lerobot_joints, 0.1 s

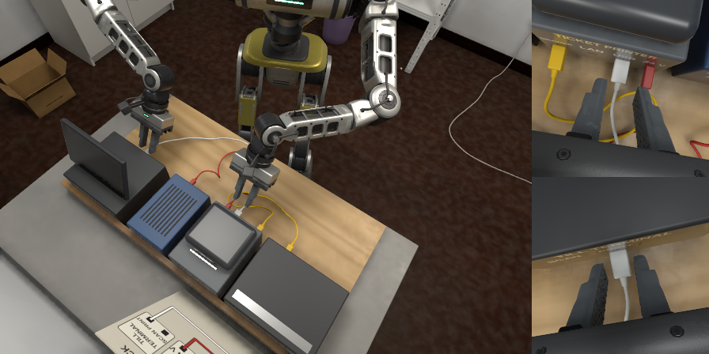R joints 97 73 -122 124 -135 66 -87, 424 -347 71, 45 -23 -87, -45 -89 0, 27. L joints 69 10 -76 79 49 -72 40, 557 -45 99, 44 -23 -87, -46 -89 0, 27. Torso joints 407. Base. Camera 932 30 889, -49 -3 -87, -14 99 5
{"right_j1.pos": 96.9, "right_j2.pos": 72.5, "right_j3.pos": -121.7, "right_j4.pos": 123.8, "right_j5.pos": -135.4, "right_j6.pos": 66.4, "right_j7.pos": -87.1, "right_grip.pos": 24, "left_j1.pos": 69.0, "left_j2.pos": 10.2, "left_j3.pos": -75.9, "left_j4.pos": 79.4, "left_j5.pos": 48.7, "left_j6.pos": -72.3, "left_j7.pos": 40.5, "left_grip.pos": 24, "t1.pos": 407.2, "forward.pos": 0.0, "left.pos": 0.0, "turn_left.pos": 0.0}

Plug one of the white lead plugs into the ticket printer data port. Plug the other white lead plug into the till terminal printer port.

{"right_j1.pos": 100.6, "right_j2.pos": 75.5, "right_j3.pos": -119.2, "right_j4.pos": 129.3, "right_j5.pos": -131.7, "right_j6.pos": 71.9, "right_j7.pos": -89.0, "right_grip.pos": 24, "left_j1.pos": 69.8, "left_j2.pos": 13.1, "left_j3.pos": -74.8, "left_j4.pos": 86.5, "left_j5.pos": 49.3, "left_j6.pos": -76.3, "left_j7.pos": 43.0, "left_grip.pos": 24, "t1.pos": 407.2, "forward.pos": 0.0, "left.pos": 0.0, "turn_left.pos": 0.0}
